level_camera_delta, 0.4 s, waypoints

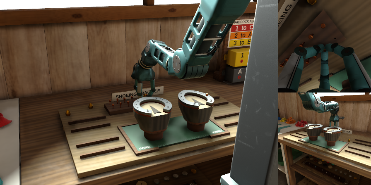R 19 484 1107, 0 100 0, 64 0 -77, 3, tips 0 -10 152, 9 5 152, -9 5 152. Base. Camera 1417, 0 38 92, 100 0 0

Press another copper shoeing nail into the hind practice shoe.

R509471495500500500497t500512493i484491489m516491489 B500500500
